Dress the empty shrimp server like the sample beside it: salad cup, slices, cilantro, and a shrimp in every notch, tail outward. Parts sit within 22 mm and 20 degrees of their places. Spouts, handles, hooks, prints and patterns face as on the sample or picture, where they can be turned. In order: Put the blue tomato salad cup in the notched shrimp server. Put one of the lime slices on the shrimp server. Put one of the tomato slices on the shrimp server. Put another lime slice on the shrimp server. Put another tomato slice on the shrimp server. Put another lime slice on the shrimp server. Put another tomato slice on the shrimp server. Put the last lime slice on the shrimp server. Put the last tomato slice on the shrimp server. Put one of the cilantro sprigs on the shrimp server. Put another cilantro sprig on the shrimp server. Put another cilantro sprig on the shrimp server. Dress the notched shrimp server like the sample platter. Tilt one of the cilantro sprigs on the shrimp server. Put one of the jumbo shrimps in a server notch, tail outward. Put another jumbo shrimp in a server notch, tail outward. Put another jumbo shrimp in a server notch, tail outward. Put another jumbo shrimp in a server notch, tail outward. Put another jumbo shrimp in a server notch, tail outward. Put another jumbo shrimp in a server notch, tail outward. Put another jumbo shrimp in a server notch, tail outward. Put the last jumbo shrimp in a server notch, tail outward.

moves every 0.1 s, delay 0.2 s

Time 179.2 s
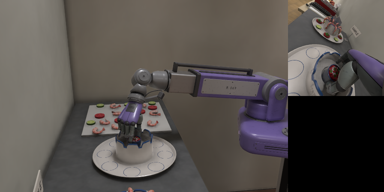C518 R488613472500600500462500407040t515507622i516588622m506536587r492531578l482532570e520565506

R501470501e499472499
R501472501e499473499
R501473501e499474499
R500474501e499475499
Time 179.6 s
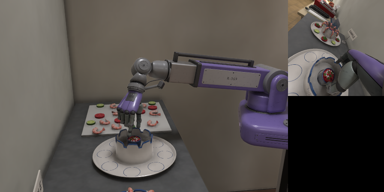C518 R489601472500600500462500407040t515507622i516588622m506536587r492531578l482532570e520554506

R500474501e499475499
R501475501e499476499
R501475501e500476499
R501474500e500475499
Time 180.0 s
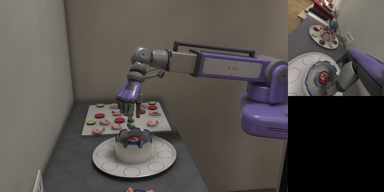C518 R488592472500600500462500407040t515507622i516588622m506536587r492531578l482532570e520544506

R501474500e500475499
R501474501e500475499
R501476501e500477500
R501480501e500481500
